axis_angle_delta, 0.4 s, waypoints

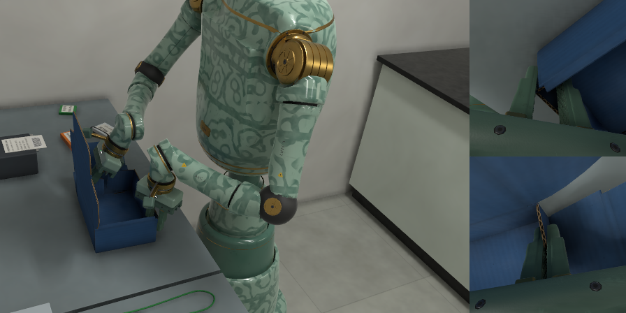R 439 -105 48, 53 -7 -85, -13 -99 0, 2. L 322 115 50, 4 -7 -100, 60 -80 8, 23. Base. Camera 731 1133 945, -44 -73 -52, -88 45 12

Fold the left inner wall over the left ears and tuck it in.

right position: 0.0 -0.1 -0.7; rotation: 0.05 1.00 0.00 1.3; gripper: 0.0
left position: 0.1 0.3 -0.5; rotation: 0.31 0.29 -0.91 2.4; gripper: 3.2
base: 0.0 0.0 0.0
